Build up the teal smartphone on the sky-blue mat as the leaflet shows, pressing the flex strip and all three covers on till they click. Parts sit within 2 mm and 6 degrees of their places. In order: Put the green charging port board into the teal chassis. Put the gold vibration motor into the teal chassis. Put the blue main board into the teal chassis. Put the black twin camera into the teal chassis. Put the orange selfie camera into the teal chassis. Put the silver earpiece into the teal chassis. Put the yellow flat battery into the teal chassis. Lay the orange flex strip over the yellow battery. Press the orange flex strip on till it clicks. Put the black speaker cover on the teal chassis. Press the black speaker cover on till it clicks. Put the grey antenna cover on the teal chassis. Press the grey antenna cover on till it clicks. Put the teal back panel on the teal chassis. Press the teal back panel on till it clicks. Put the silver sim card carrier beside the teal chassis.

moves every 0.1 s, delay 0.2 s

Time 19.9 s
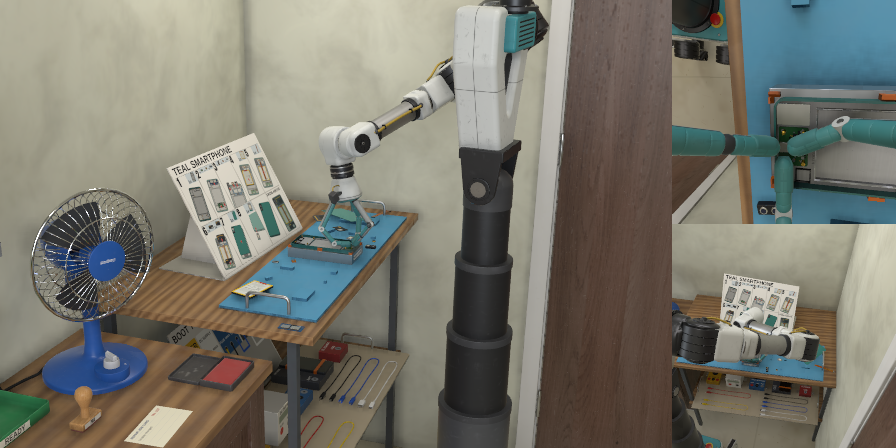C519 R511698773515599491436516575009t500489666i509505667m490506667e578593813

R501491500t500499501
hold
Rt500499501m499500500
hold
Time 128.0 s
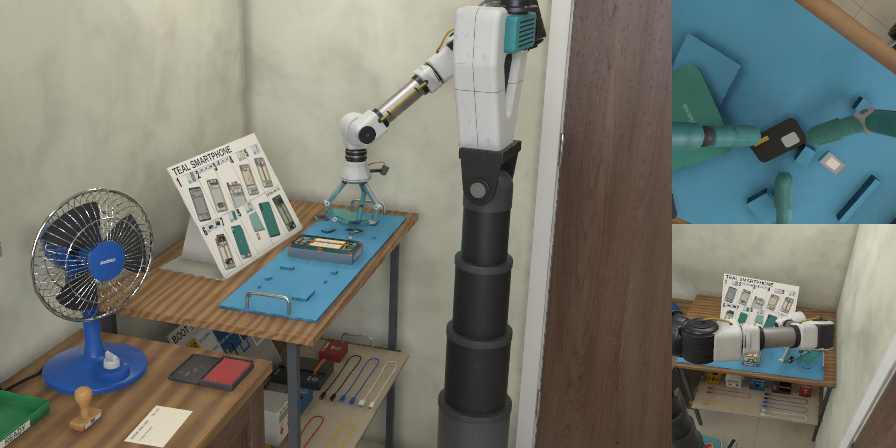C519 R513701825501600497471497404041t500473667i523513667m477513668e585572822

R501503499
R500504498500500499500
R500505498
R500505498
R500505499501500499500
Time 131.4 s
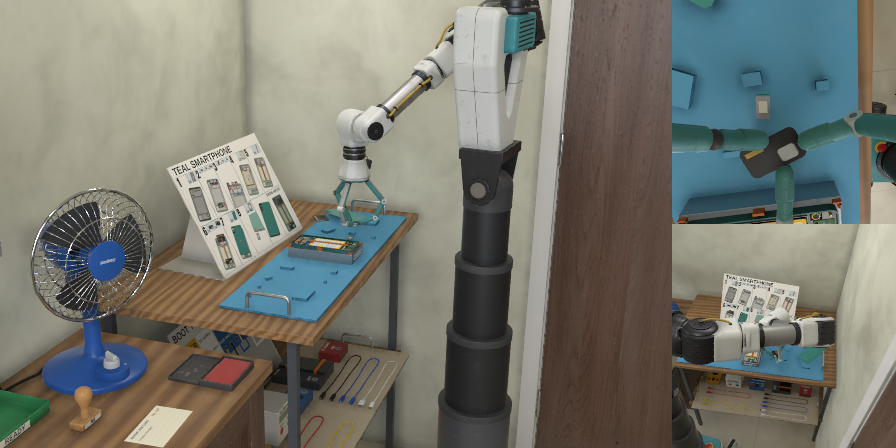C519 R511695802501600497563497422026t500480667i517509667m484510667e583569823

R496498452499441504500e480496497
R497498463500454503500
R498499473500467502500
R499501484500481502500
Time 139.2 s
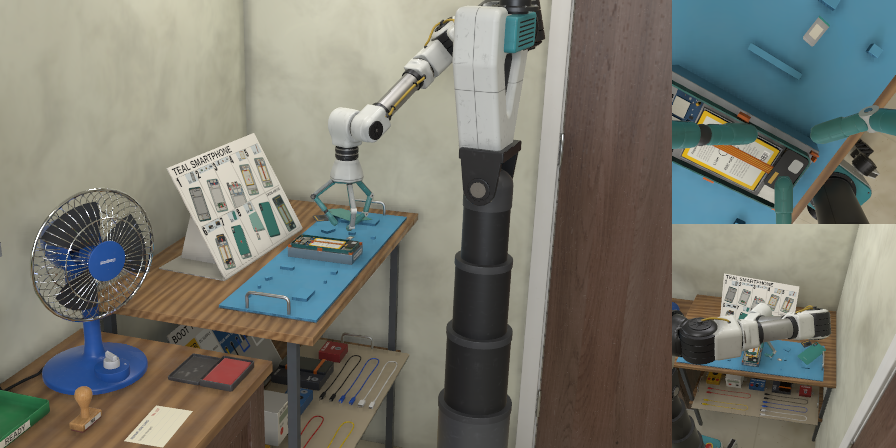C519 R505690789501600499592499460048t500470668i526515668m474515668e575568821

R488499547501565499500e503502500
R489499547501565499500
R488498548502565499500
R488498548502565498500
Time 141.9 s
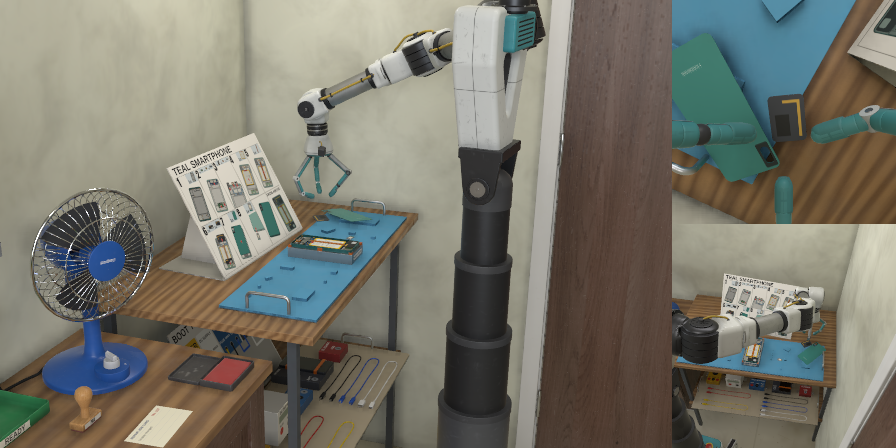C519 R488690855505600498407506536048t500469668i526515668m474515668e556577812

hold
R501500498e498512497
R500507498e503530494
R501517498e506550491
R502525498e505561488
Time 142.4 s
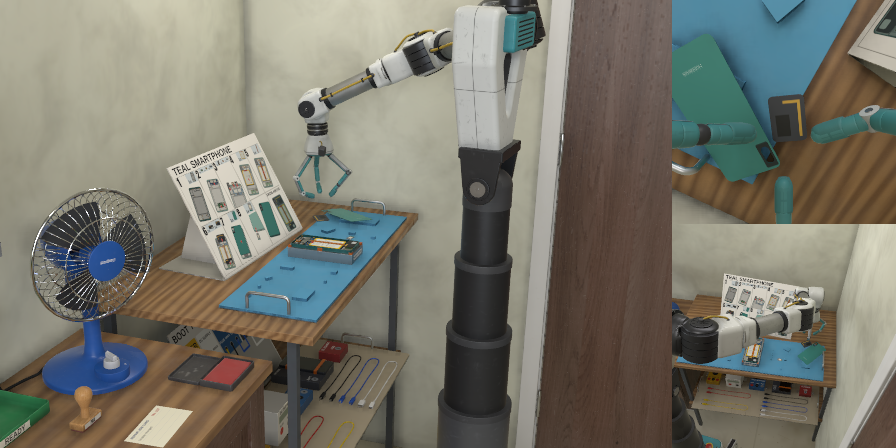C519 R488690855505600498407506536048t500469668i526515668m474515668e556577812

R502527499e502563485
R502525499e500559485
R502518498e497549485
Re495534487
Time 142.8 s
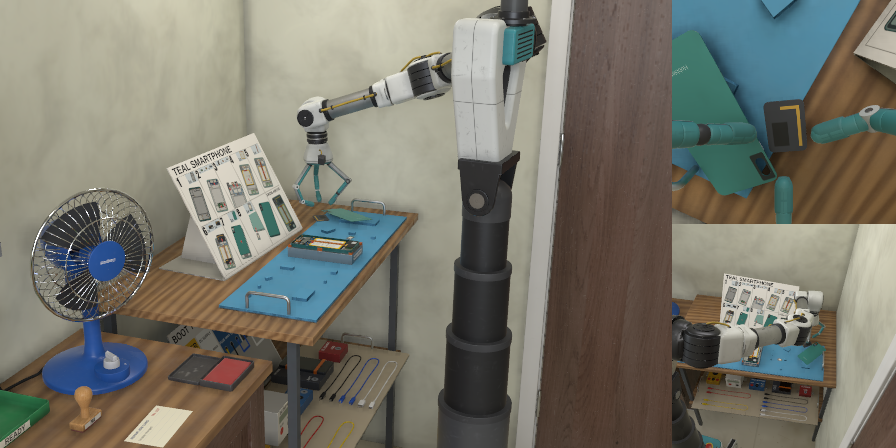C519 R488697855505600497407506536048t500469668i526515668m474515668e559594810

hold
hold
hold
hold
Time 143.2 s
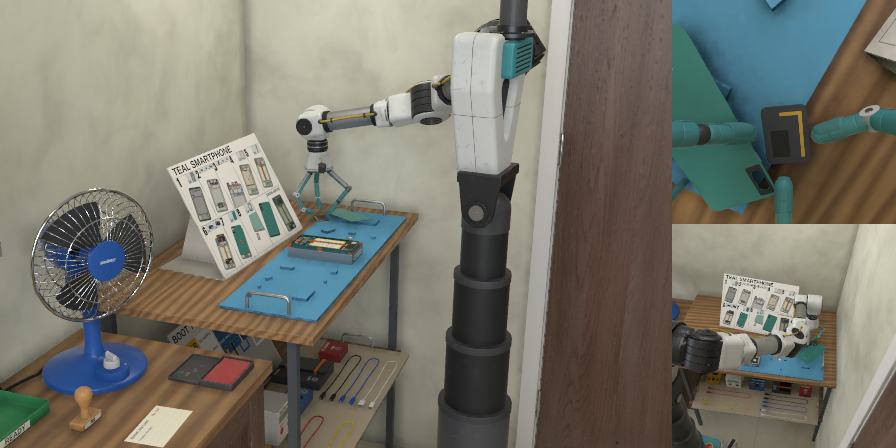C519 R488702855505600497407506536048t500469668i526515668m474515668e559607806

R501499498
hold
R501500498
R501502498
R501504498501501501500
R501504498
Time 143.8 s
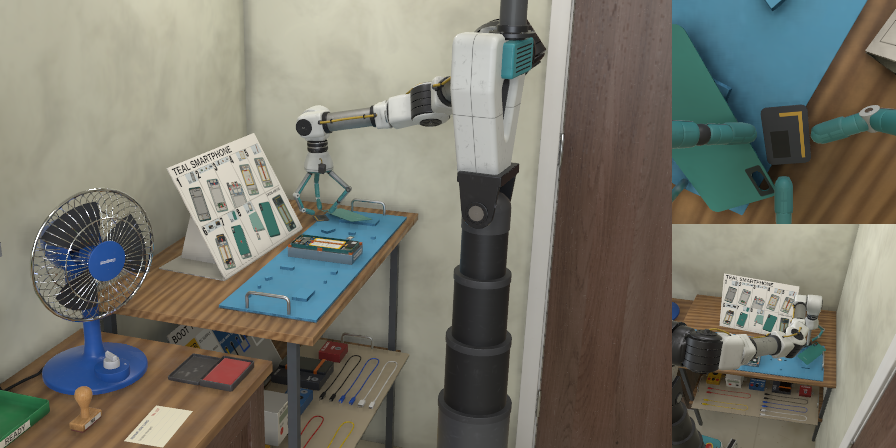C519 R488702855505600498407506536048t500469668i526515668m474515668e559608806

R501504498
R501504498501500501500
R501505497
R501505497
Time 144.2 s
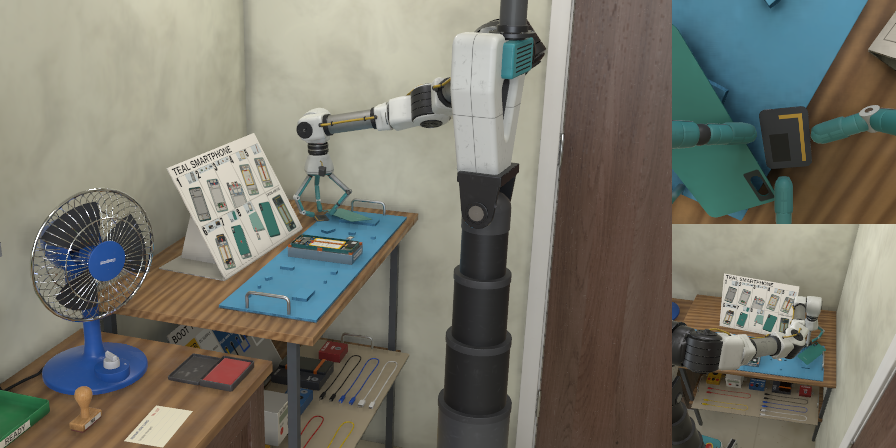C519 R488704855504600498407505537048t500469668i526515668m474515668e559609805

R501505498500500501500
R500504498
R500503498
hold
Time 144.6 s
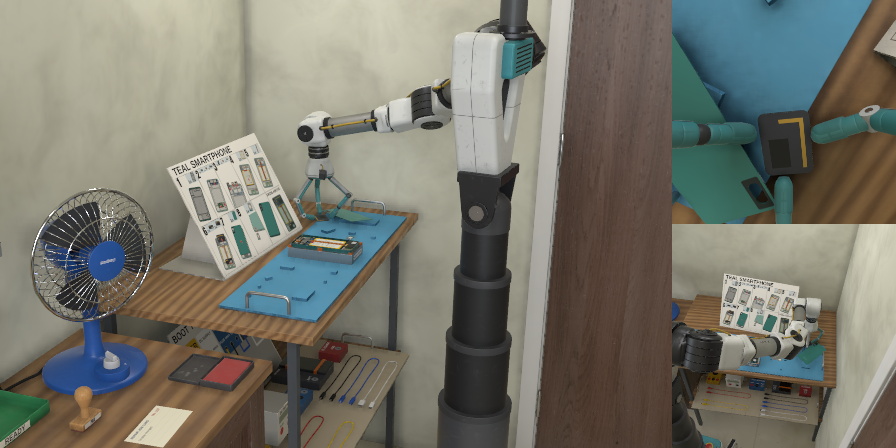C519 R488707855504600499407504537048t500469668i526515668m474515668e560610805

hold
Rt500502500i499499500m501499500
R501499499t500505500i496497500m504498500
hold
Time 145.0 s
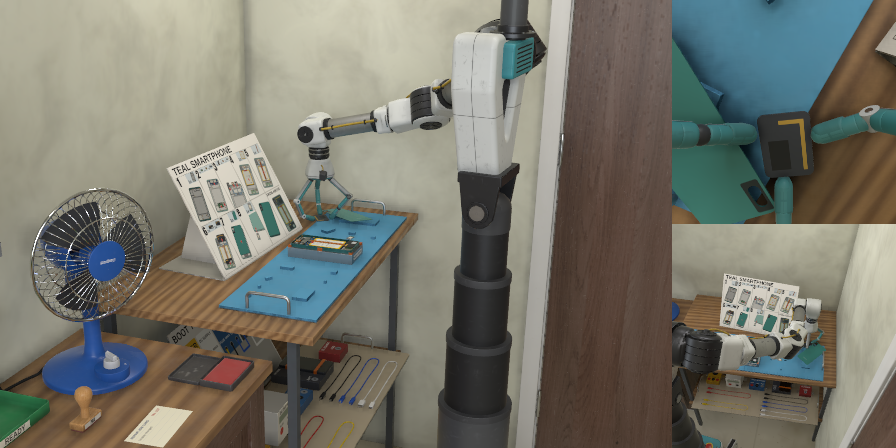C519 R488707855503600499407504537048t500470667i526515668m474515668e559610804

Ri495497500m505498500
R501499498t500501499i497498498m503499498
Ri496498498m503499498
Rt500501499
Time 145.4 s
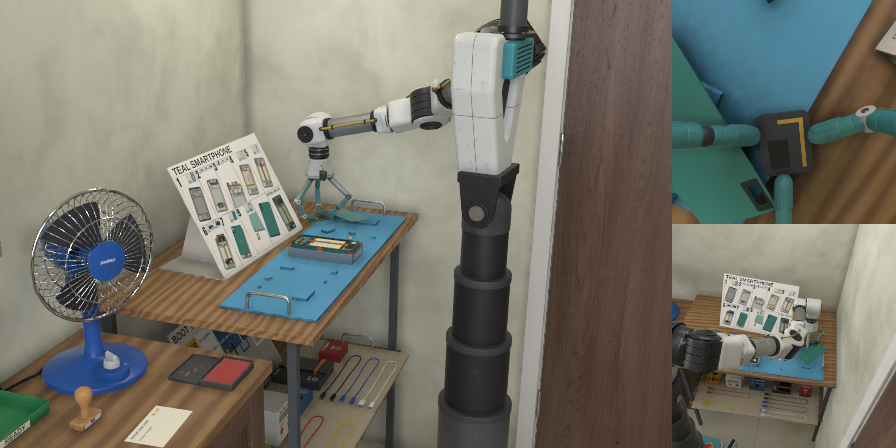C519 R488707855503600499407504537043t500473667i525514668m476513668e559610804

R501496498t500503499i494497498m505498498
R501490498
R501481495500501500500m505498498
R500470488501503500500
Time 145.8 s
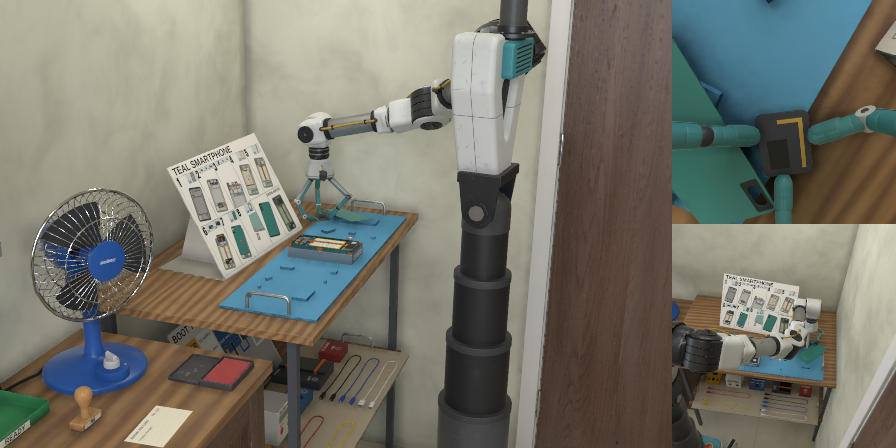C519 R488707855503600499407503537042t500473666i524513668m476513667e559610804

R498467476501506500500
R496471461501509501500
R494480445501513501500
R492488431501517502500
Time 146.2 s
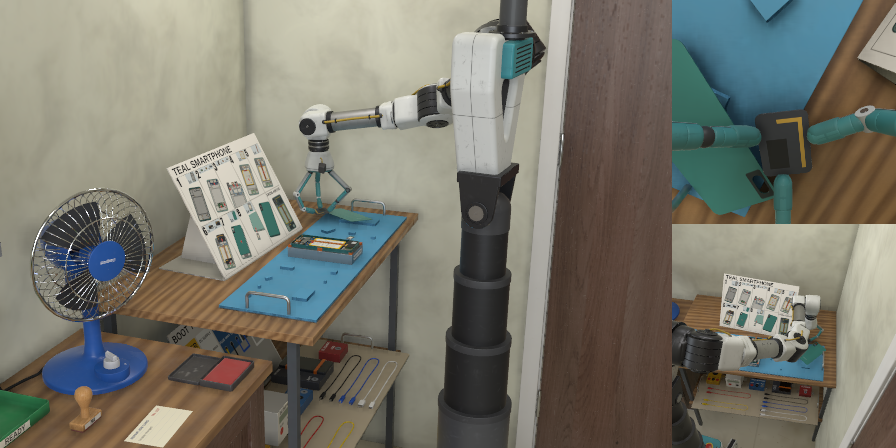C519 R488700852503600499408503540042t500473667i524513668m476513667e565609807

R490494421501519502500e518518494
R490497416501520503500e513520490
R490498415501520503500e507521487
R489499414501520503500
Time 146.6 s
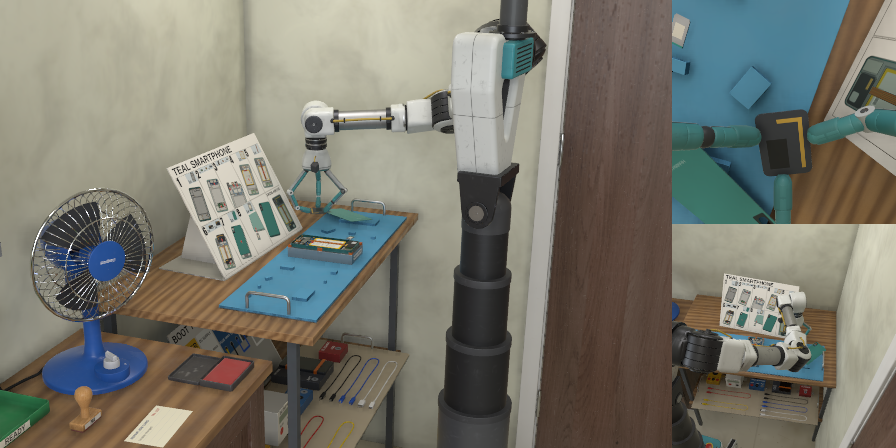C519 R485695832501600501416500555042t500473667i524513668m476513667e573613807

R490499419501520503500
R491499426500518502500
R493498440500515502500
R495498456500511501500
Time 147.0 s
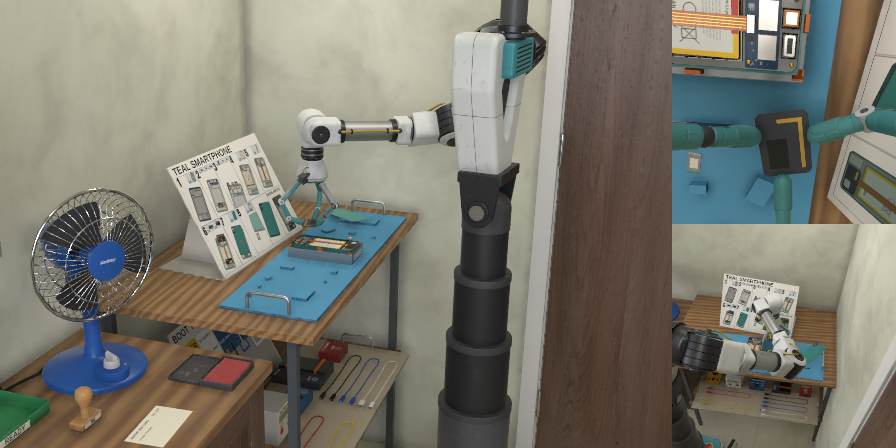C519 R482695804498600503431496572042t500473667i524513668m476513667e575621802

R497500472500507501500
R499502485
R500503493
hold
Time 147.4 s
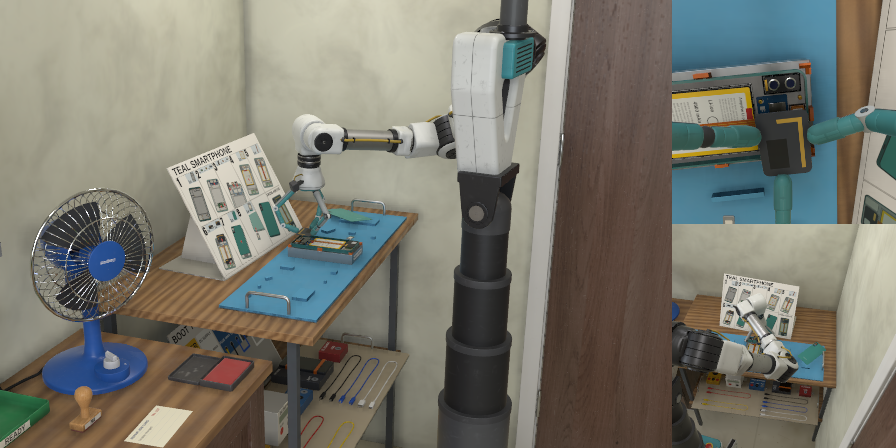C519 R480695788497600504443495582042t500473667i524513668m476513667e573627796

hold
hold
hold
hold
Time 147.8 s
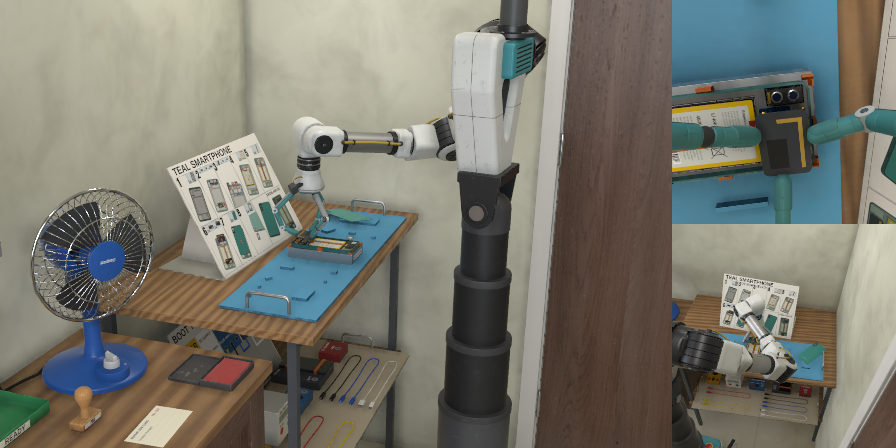C519 R480696787496600503443495582042t500473667i524513668m476513667e573628796

hold
R500499500
hold
hold
R500499499
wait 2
R500500498499500500500
R499502498498500499500
R499504498497500498500
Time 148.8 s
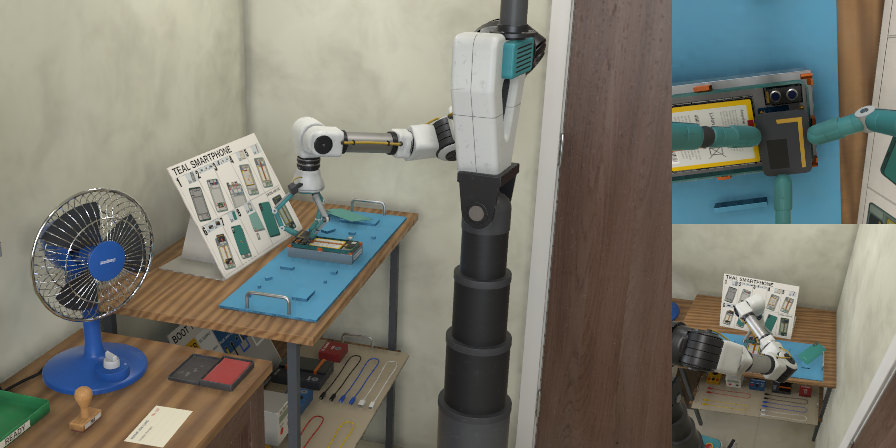C519 R479696787496600503443495582042t500473667i524513668m476513667e573628796

R499505499
R500505499
hold
hold
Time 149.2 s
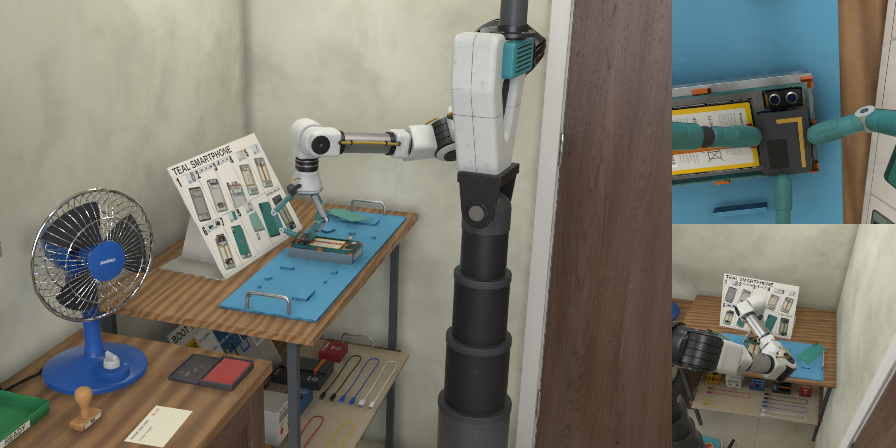C519 R479697786498600501443498582042t500473667i524513668m476513667e572628795

hold
R501499499
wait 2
Rt500501500i497498499m503499499
Rt500499500i499500500m500500501
Ri501501500m499501500
Rt500498500i502501500m498501500
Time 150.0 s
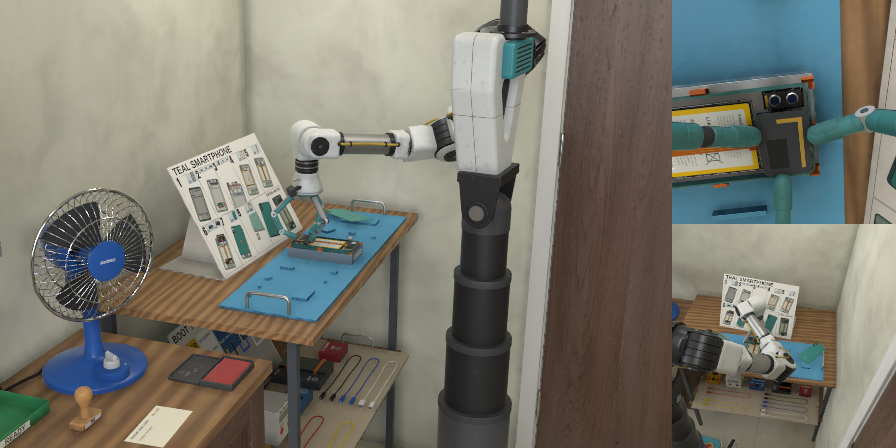C519 R479698787498600500443499582042t500473667i524513668m476513667e572628795

Rt500498501i502501500
Rt500499500m498501500
Ri501501500
Ri501501500
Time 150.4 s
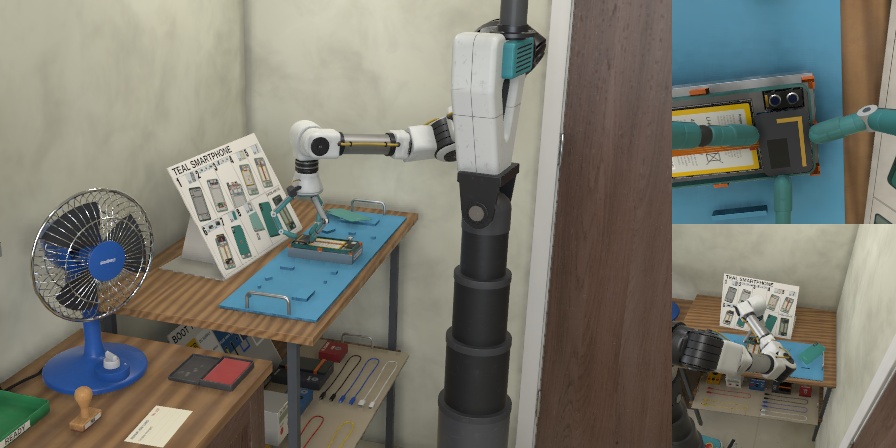C519 R479698787498600500443499582045t500471667i526514668m475514667e572628795

R501496499m499501500
R501492499
R500489499t500499500
R500490499
R500493499t500499501
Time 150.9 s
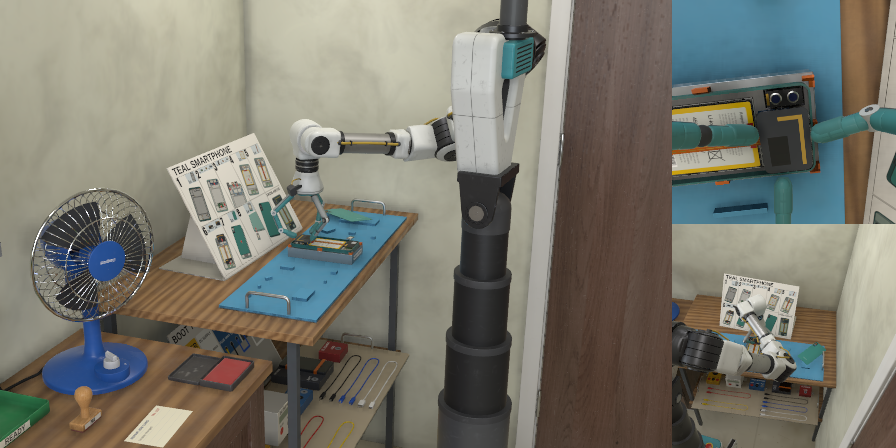C519 R480697787498600500443499582047t500471667i527515668m473515667e572628795

hold
hold
hold
R500498498t500503500i497499500m503499500
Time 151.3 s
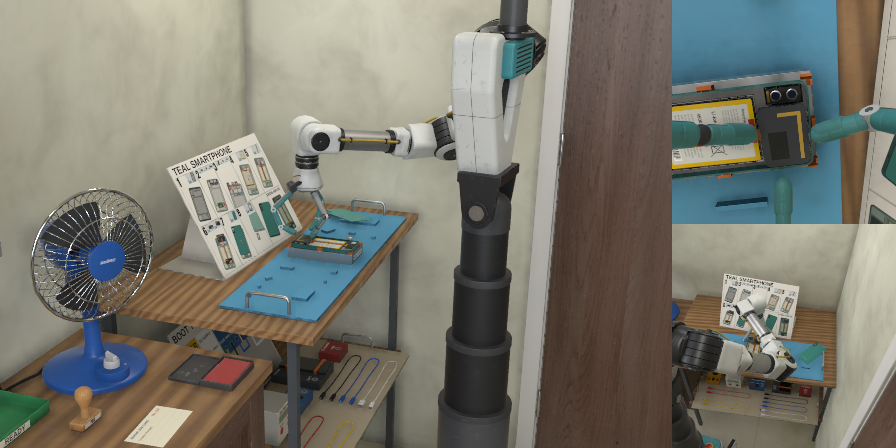C519 R479695787498600500443499582048t500470668i527515668m473515667e572627796

Rt500508500i493496500m508496501
R499499496500500499500t500512500i490494500m510495500
R498500496t500511500i490494500m510494500
R498502496t500502499i497498499m503498499
R499504497500500499500t500501500i499500500m501499500
Rt500501500i499499500m501500500
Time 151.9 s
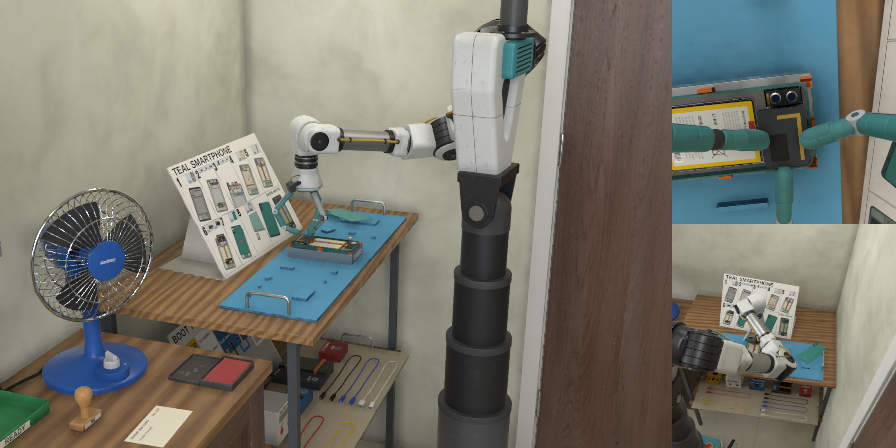C519 R479695786499600500443499582025t500482668i517509668m483510667e571627795

Rt500506498i495497498m505497498
Rt500501500i499500500m501500500
R500499499t500503499i497498499m503498499
Rt500499501i501501501m499500501
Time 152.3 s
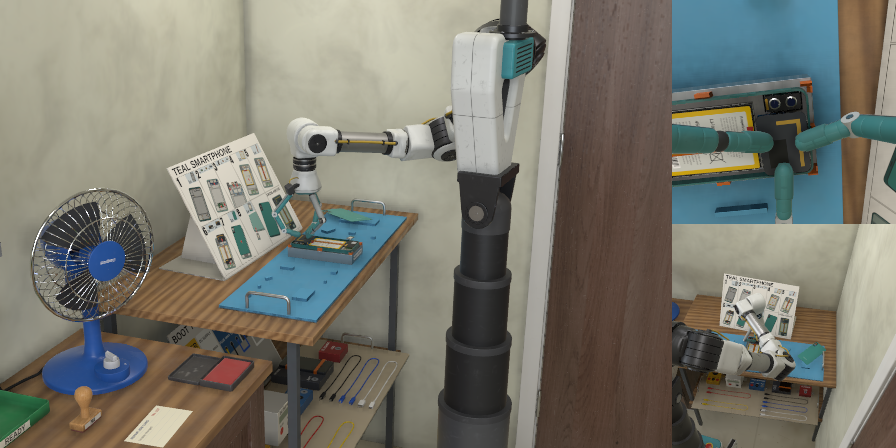C519 R479697786500600500443500582019t500485667i514508667m486508667e570628795

Rt500499501i500500501m500500501
R500500499
R500502499
R500505499
R501506498
R501506498
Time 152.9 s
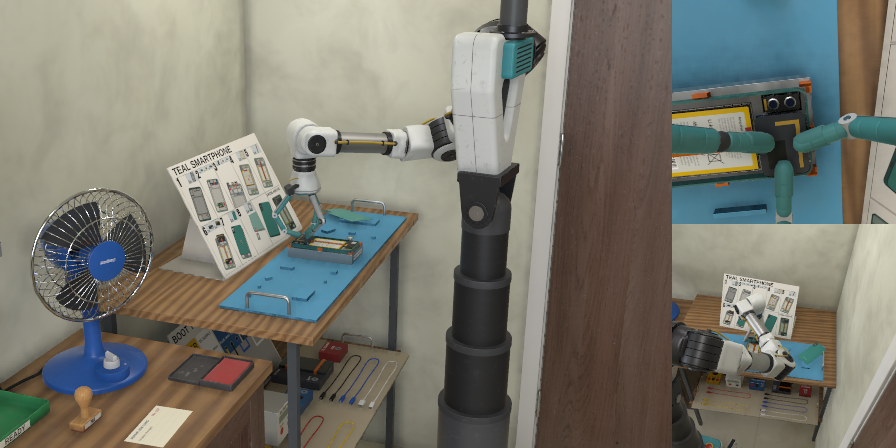C519 R479697786500600500443500582018t500485667i513508667m487507667e570628794

R501507498
R501509499
R501511499t500499502
R501513499m499500501
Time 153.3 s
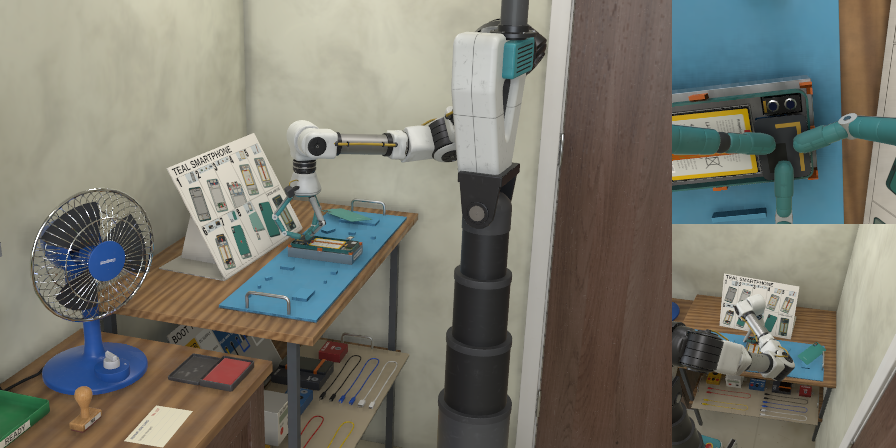C519 R479698786499600500443500582017t500485666i513508667m487507667e570628794

R501515498t500498503
R499500500500500500500t500500501i498499500m502499500
R500499499500500499500t500503500i495497499m505497499
Rt500505498i492495496m508495496
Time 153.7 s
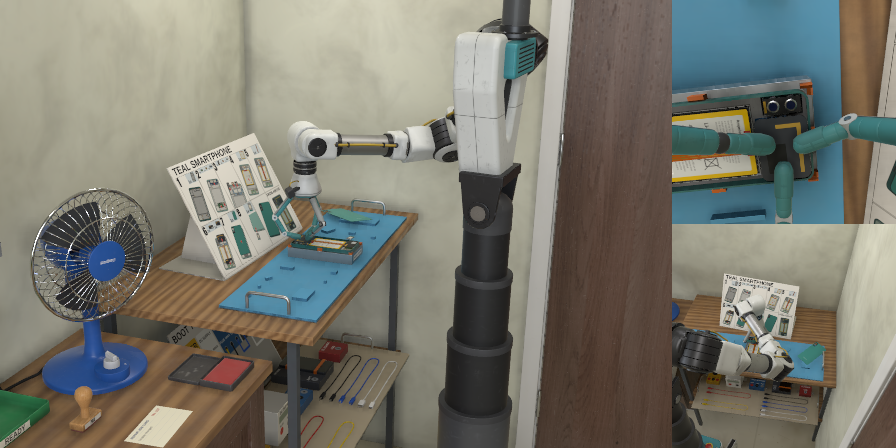C519 R479699786499600500443499582017t500486665i513508666m487507666e570628794

Rt500506498m507496497
Ri497498498
Rm501500500
R501498498t500494504i507504504m493505504
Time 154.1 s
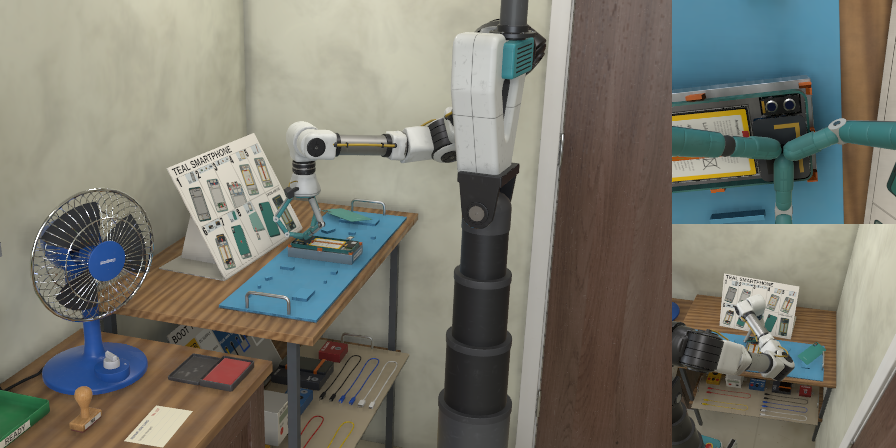C519 R478699786500600500443500582002t500491663i506503663m494503663e570628794

R501493498t500493504m492505504
R501487498
R501487498t500496502
Rt500499501i501501501
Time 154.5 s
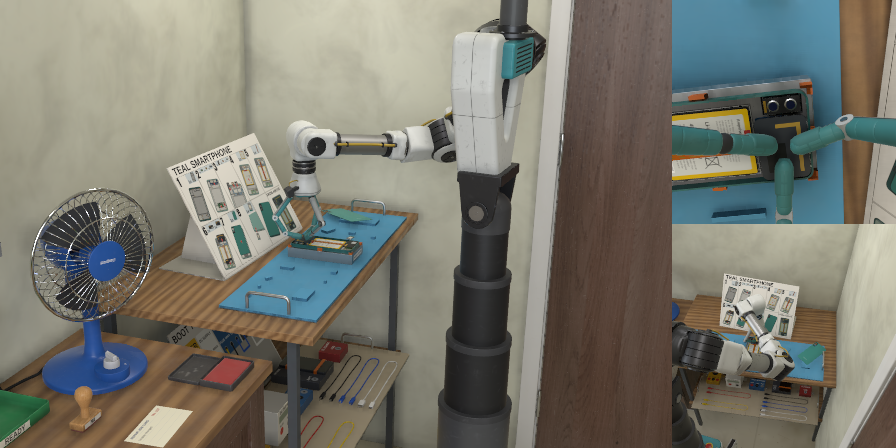C519 R479698786500600500443500582015t500486667i512507667m488507667e570628794

hold
hold
R500498499
hold
R500496499
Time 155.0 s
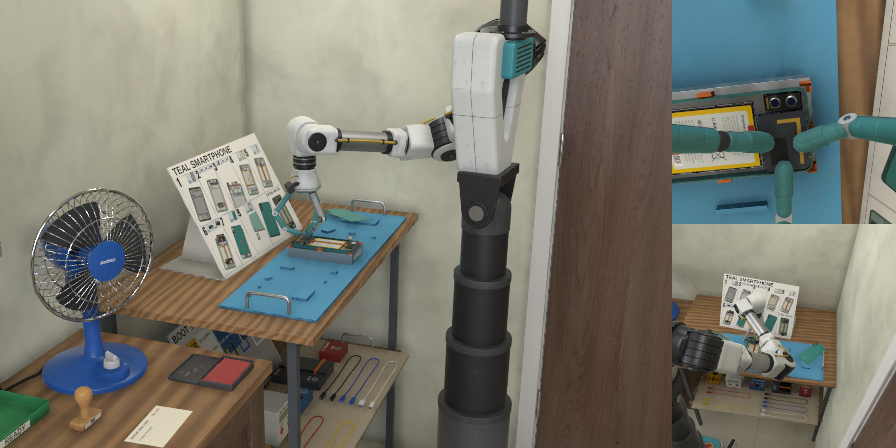C519 R479695786500600500443500582018t500484668i513508668m487508667e570628795

R500491499
R500484499
R501477499
R501475499
R501480499
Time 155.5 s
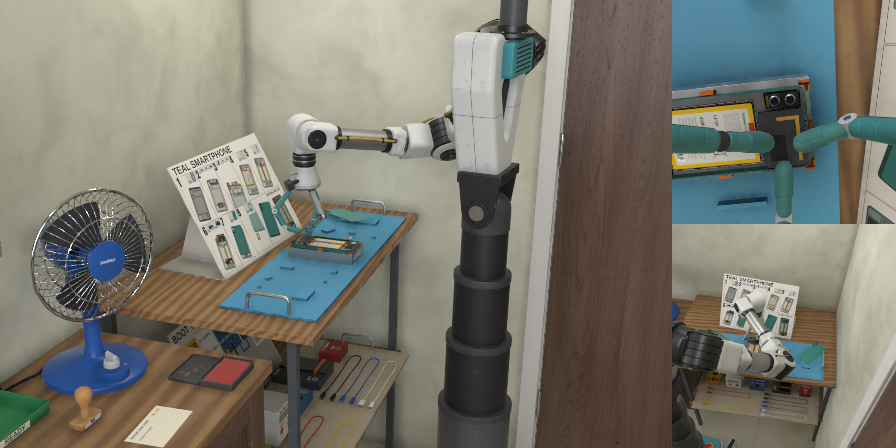C519 R479693786500600500443500582018t500484668i513508668m487508667e570627795

hold
R500494499
hold
hold
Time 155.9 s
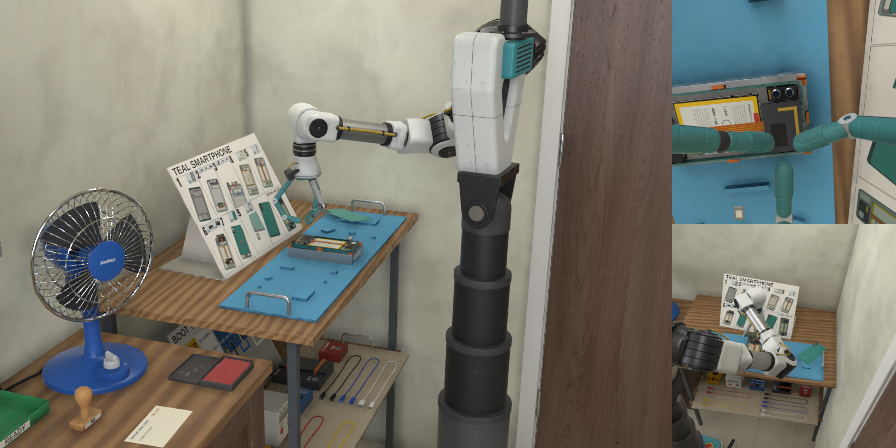C519 R479687786500600500443500582018t500484668i513508668m487508667e569626796

hold
Rm500500501
Rt500492509i506504509m494504510
Rt500470524i526515525m474515525
Rt500441530i551529531m449529531
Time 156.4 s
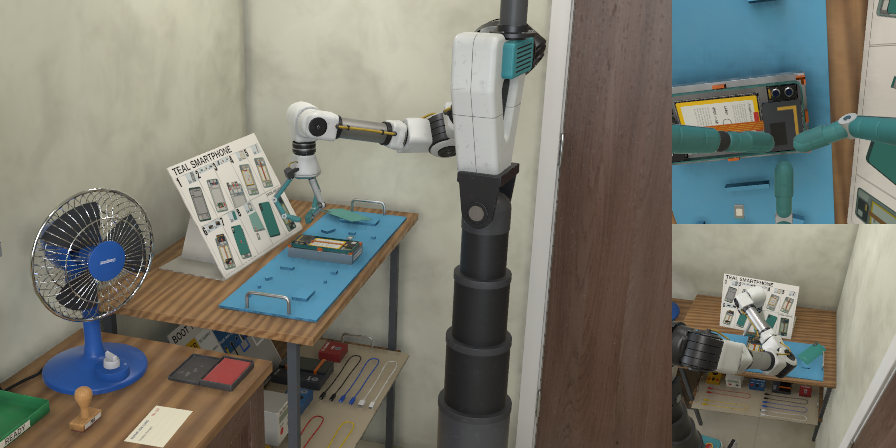C519 R479686786500600500443500582019t500484668i513508668m486508668e569626796

Rt500434519i557532520m443533520
Ri535520506m465520506
R501499498i514508499m485509499
Rt500495500i507504499m493504499
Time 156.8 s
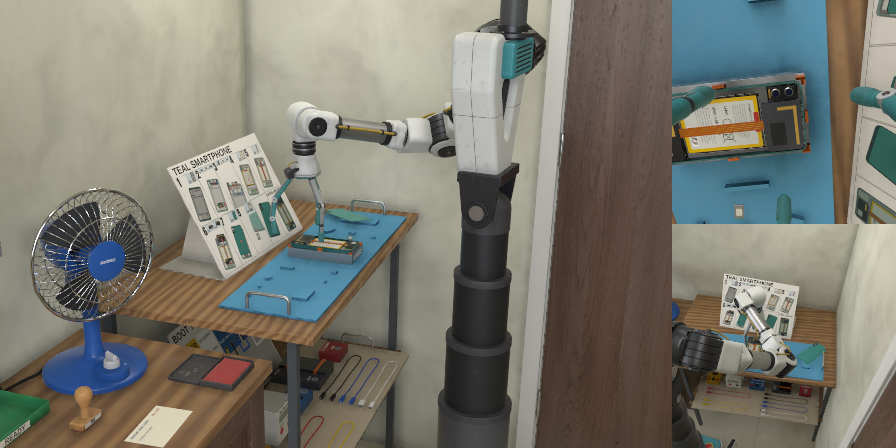C519 R479686786500600500443500582157t500414700i573542701m427542701e569626796

Rt500498500i506504499m494503499
R501499499t500502500i498499500m501499500
R502499503500497500500t500509500i490495500m508495500
R505499508500492500500t500511500i490494500m510495500
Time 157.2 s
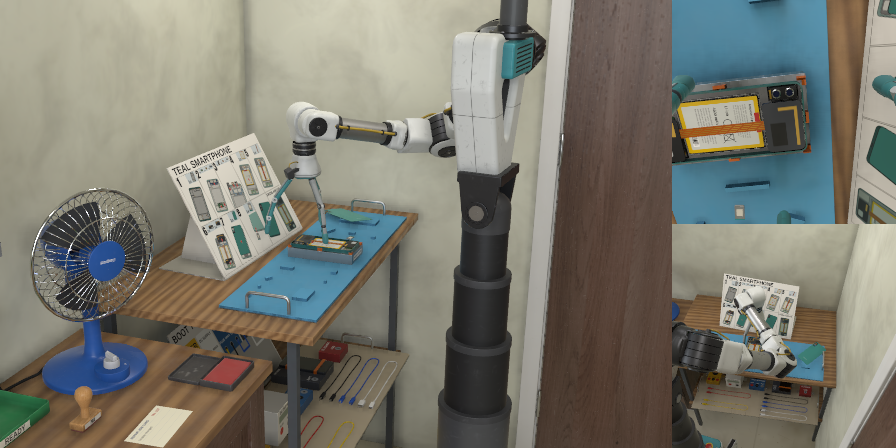C519 R479686786500600500443500582175t500404700i583548700m417548700e569626796

R511498519500483501500t500511499i491495499m509495499
R517498529500473501500t500511499i491495499m509495499
R524498542500463502500t500511500i490494500m509495500
R528499551500456502500t500513500i489494500m510494500
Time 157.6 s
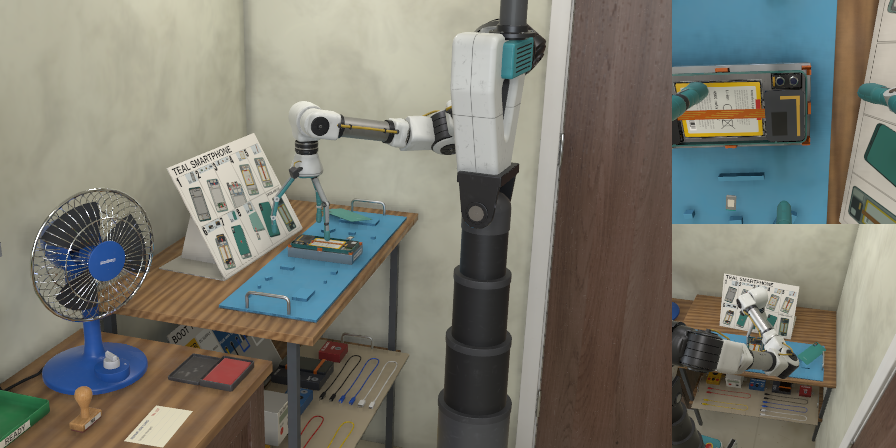C519 R481686790499600500434500575149t500418699i569540700m430541700e571624798

R531499557500451502500t500513500i489493500m510494500
R532499559500449503500t500512500i490494500m510494500
R533498560500449503500t500512500i490494500m510494500
R533498560501449503500t500506500i495497500m509495500
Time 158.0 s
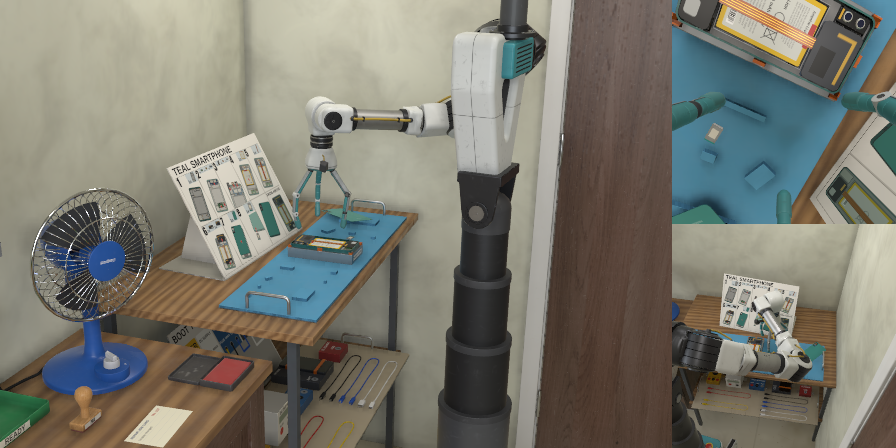C519 R489687807497600499406498534117t500435699i555532699m442533699e582616807

R534498560501449503500t500505500i496498500m504498500
R533498559502449503500t500503500i497498500m502499500
R532498557502450503500t500508500i490495500m507496500
R529499552502453504500t500501500i500500501m501499500
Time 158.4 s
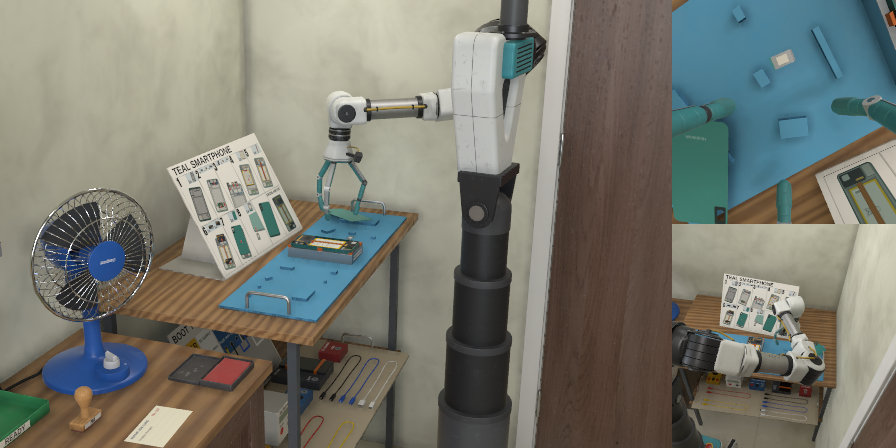C519 R500687827495600497403495476099t500445699i548528699m451528699e593606814

R524503543502461503500t500498500i503502500
R518508532502470503500
R511512520502481502500
R506513509501489501500
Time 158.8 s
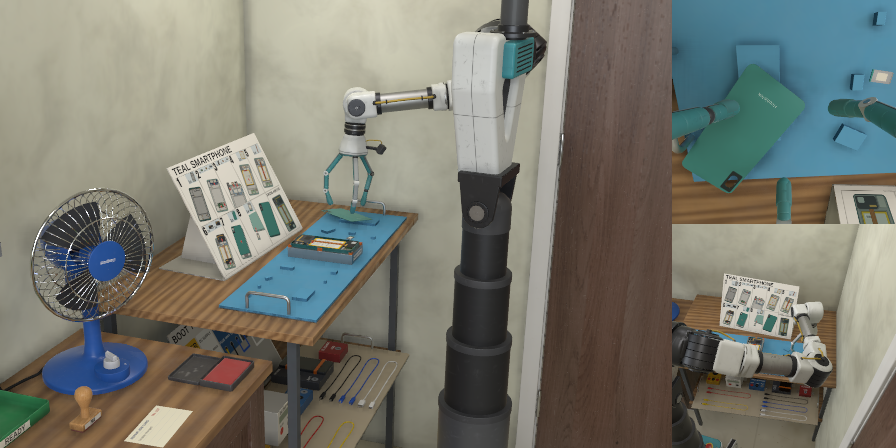C519 R509687844493600496427492432095t500446699i546527700m453527700e600599818

R503509503
hold
R501501499501500500500
hold
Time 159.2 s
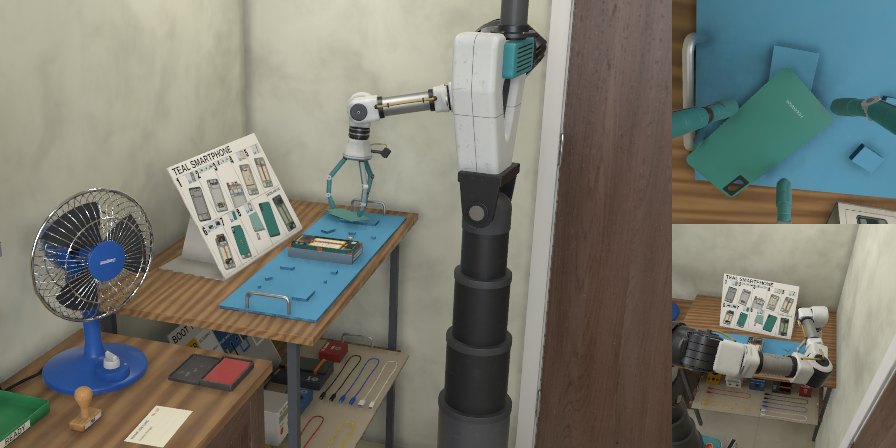C519 R511692848492600496437492423096t500446699i548528699m453527699e600600818

hold
R500498498
R500499498
R500501498
R500503498
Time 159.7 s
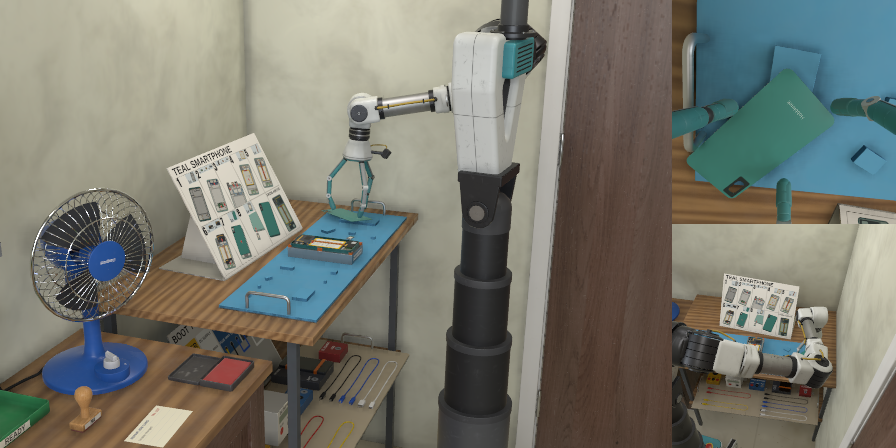C519 R511692848492600496437492423096t500446699i548528699m453527699e600600817

R501505499
R501505499
R501505499
R501505499
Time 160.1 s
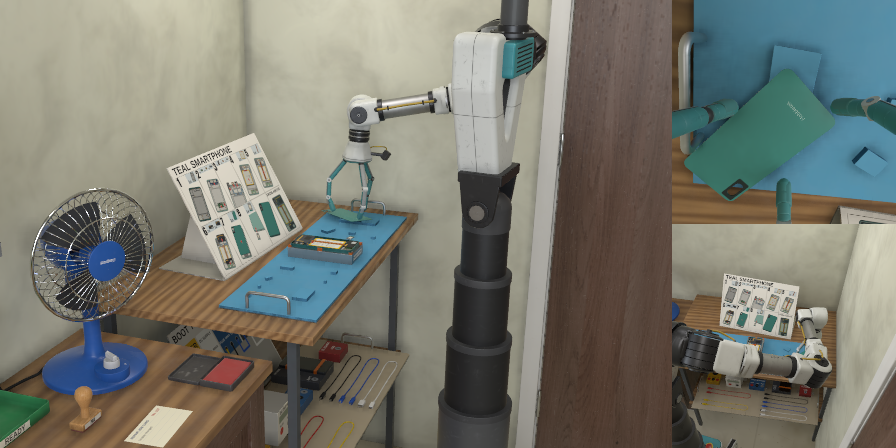C519 R511693848492600496437492423096t500446699i548528699m453527699e600600817

R501505499
R501505499e496500500
R500505498
R500503498
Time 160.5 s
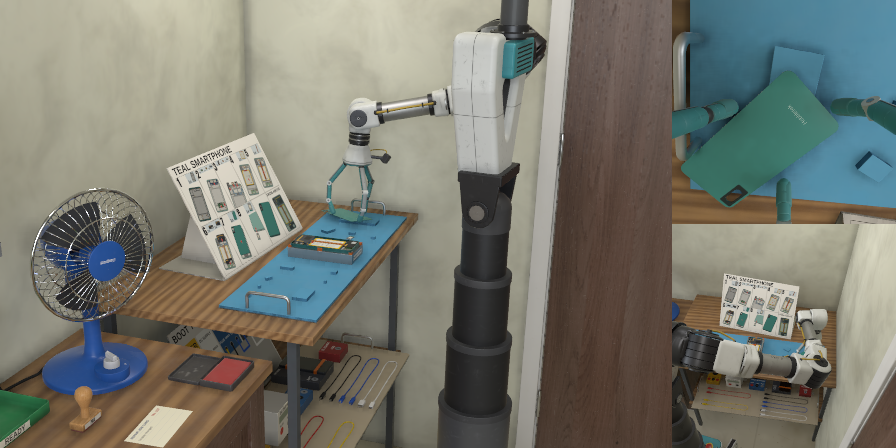C519 R511696848492600496437492423096t500446699i548528699m453527699e600601817

hold
hold
R501499499t500502500i498499500m502499500
Rt500505500i496497500m504498500
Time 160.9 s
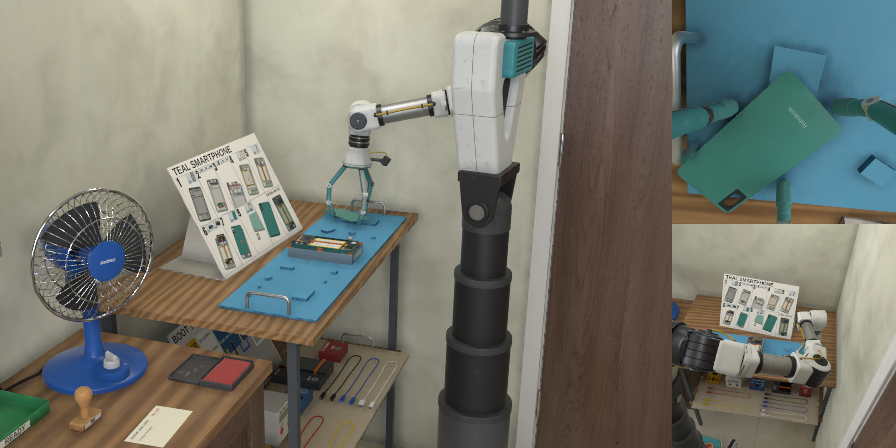C519 R511697848492600496437492423096t500446699i548528699m453527699e599601817

Rt500505500i496497500m504498500
Rt500505500i496497500m504498500
Rt500505500i495498500m504498500
Rt500500501i499500500m504497500
Rt500503500i495497500m505497500
Rt500508499i490494499m509495499
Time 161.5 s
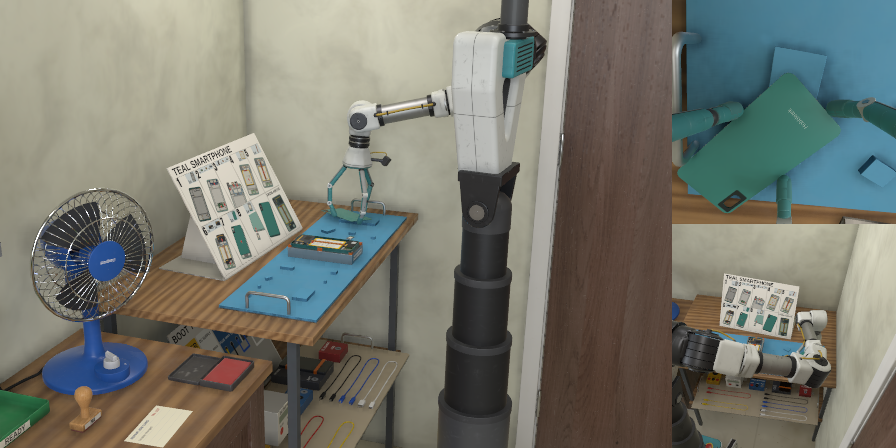C519 R511697848492600496437492423087t500451699i544525699m457525700e599601817

Rm508495499
Rt500508499i489494499m508495499
Rm508495499
Rm509495499
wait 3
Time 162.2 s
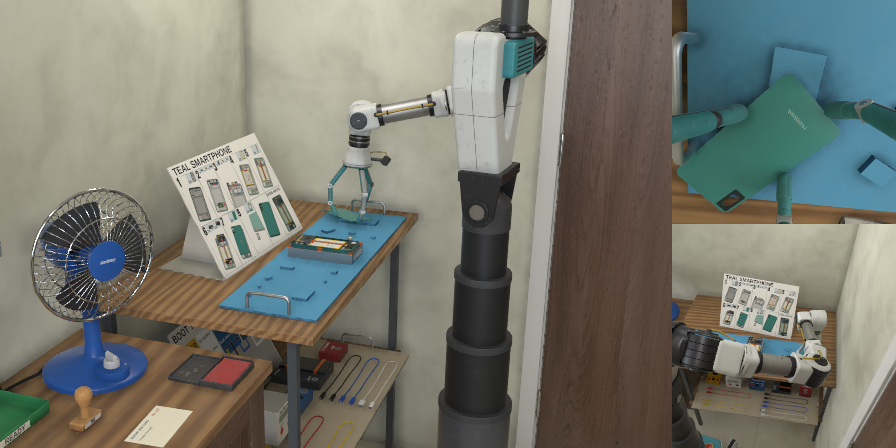C519 R511697848492600497437492423080t500456699i542524699m460524699e599601817

R500498498
R499496498500499500500
R498493498
R498489496500498500500
R498485493500497500500
R499482489501496500500
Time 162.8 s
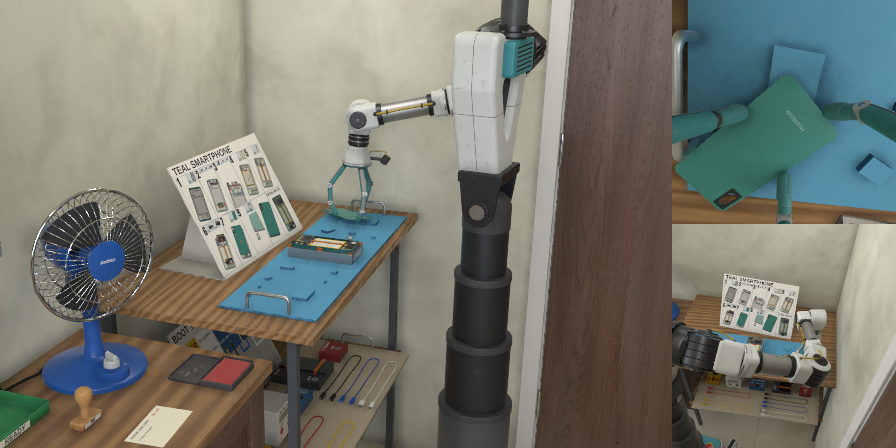C519 R510696848493600497438493422078t500456699i540523699m461523699e599601817

R499480483501494500500
R499479476502492500500
R498481467502490500500t500508499i493496499m508495499
R497484460503488500500t500508499i493496499
